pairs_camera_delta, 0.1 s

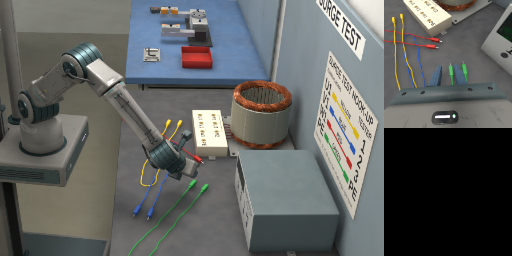R -9 139 1802, 32 29 90, 87 29 -40, 30. Base. Camera 1115, 5 -85 -52

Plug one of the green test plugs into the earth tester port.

position x=+4 y=+14 z=+11 rotation rx=+0.1 ry=-0.8 rz=-1.0 | base forward=+0 left=+0 turn_left=+0.0
